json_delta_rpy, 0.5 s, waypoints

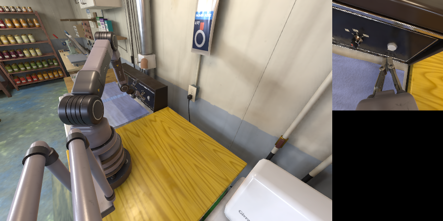R 365 382 80, 66 12 -74, 47 -84 29, 0. Camera 29 -427 583, 46 67 -58, 83 -56 0

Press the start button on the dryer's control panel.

{"arm": {"position": {"x": -20.3, "y": -14.0, "z": 12.9}, "grip": 0.43}}
